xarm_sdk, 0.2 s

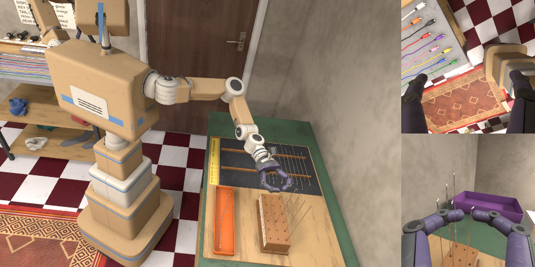R -85 -823 269, -72 -69 0, -69 72 1, 11, tips 0 -14 130, 0 14 131. L 349 467 245, 0 0 -100, -1 -100 0, 126, tips 0 75 146, 0 -74 147. Base. Camera -744 -770 1030, 68 28 -68, 46 -88 9
right.set_servo_cartesian([-84.8, -822.9, 269.1, 103.2, -89.5, -59.6])
right.set_gripper_position(71)
right.move_thumb(0.0, -13.6, 130.4)
right.move_index(0.0, 13.5, 131.2)
left.set_servo_cartesian([348.9, 467.1, 245.4, -180.0, 0.0, -0.4])
left.set_gripper_position(850)
left.move_thumb(0.0, 74.5, 146.0)
left.move_index(0.0, -74.1, 146.5)
base.move(0.0, 0.0, 0.0)

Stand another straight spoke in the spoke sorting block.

right.set_servo_cartesian([-58.7, -808.4, 270.6, 142.3, -85.9, -96.4])
right.set_gripper_position(74)
right.move_thumb(0.0, -13.5, 130.4)
right.move_index(0.0, 14.3, 131.2)
left.set_servo_cartesian([349.2, 467.3, 245.2, -180.0, -0.1, -0.4])
